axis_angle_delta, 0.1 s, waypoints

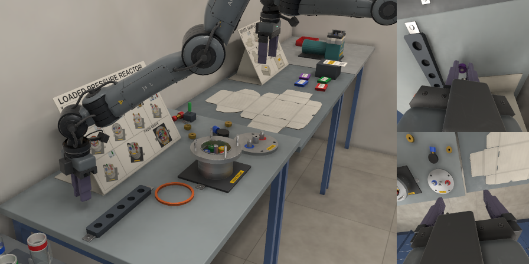R 201 -269 1099, 0 0 -100, 0 -100 0, 94. L 444 440 866, 0 0 -100, 95 -32 0, 21. Base. Camera -273 1154 1510, 42 -80 -43, -88 -47 1

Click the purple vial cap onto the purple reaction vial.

right position: -0.1 0.0 0.0
left position: -8.1 -11.0 5.9; rotation: 0.01 0.00 -1.00 49.6; gripper: 1.6
base: 0.0 0.0 0.0
